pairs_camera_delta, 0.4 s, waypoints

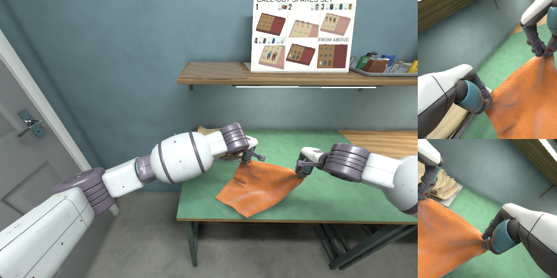R 381 137 652, 4 71 70, 26 -68 68, 0, tips 21 45 154, 29 66 156, 5 64 155. L 170 96 712, 7 72 69, -52 62 -59, 0, tips 20 -47 154, 27 -60 154, 6 -64 156. Base. Head 0 37. Camera 1403, 0 -80 -60

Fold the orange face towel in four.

R: position x=-1 y=-1 z=-1 rotation rx=+0.1 ry=+0.0 rz=+0.0 thumb thumb_x=+3 thumb_y=+25 thumb_z=-9 index index_x=+0 index_y=-19 index_z=-8 middle middle_x=+1 middle_y=-7 middle_z=-4 | L: position x=-1 y=-2 z=-2 rotation rx=+0.0 ry=-0.2 rz=-0.5 thumb thumb_x=+4 thumb_y=-25 thumb_z=-9 index index_x=+1 index_y=+13 index_z=-6 middle middle_x=+1 middle_y=+10 middle_z=-5 | base forward=+0 left=+0 turn_left=+0.0
